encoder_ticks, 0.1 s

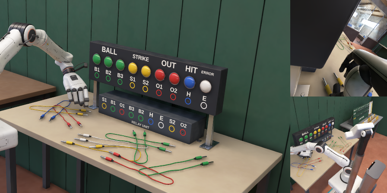R joints -24 57 64 -72 109 112, 685 104 38, 8 -19 -98, -34 -93 16, 26, tips 23 33 154, 24 99 156, 9 62 105, -14 57 94, -31 55 85. Torso joints 523. Base. Camera -576 -1453 755, 71 63 -30, 68 -73 7
1772,2702,2777,1233,3293,3321,26,23,33,154,24,99,156,9,62,105,-14,57,94,-31,55,85,523,0,0,2048

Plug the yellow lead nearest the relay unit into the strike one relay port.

1757,2738,2726,1223,3319,3464,26,23,33,155,24,99,156,9,62,105,-14,57,93,-30,55,85,523,0,0,2048
